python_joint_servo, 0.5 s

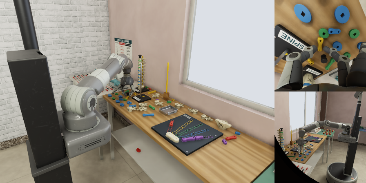R joints -35 74 24 38 -45 76 -100, 633 548 42, 6 9 -99, -63 78 3, 19, tips 0 -22 176, 30 124 157, 0 20 178, -30 124 157. Torso joints 709. Base. Camera -127 -684 644, 53 76 -37, 82 -58 0
arm.servo_j([-0.619, 1.284, 0.417, 0.669, -0.785, 1.334, -1.739])
arm.gripper.move(0.019)
arm.move_thumb(0.000, -0.022, 0.176)
arm.move_index(0.030, 0.124, 0.157)
arm.move_middle(0.000, 0.020, 0.178)
arm.move_ring(-0.030, 0.124, 0.157)
torso.move(0.709)
base.move(0.000, 0.000, 0.000)

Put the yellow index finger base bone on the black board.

arm.servo_j([-0.621, 1.307, 0.416, 0.667, -0.781, 1.307, -1.727])
arm.gripper.move(0.014)
arm.move_thumb(0.000, -0.019, 0.176)
arm.move_index(0.030, 0.125, 0.157)
arm.move_middle(0.000, 0.016, 0.178)
arm.move_ring(-0.030, 0.125, 0.156)
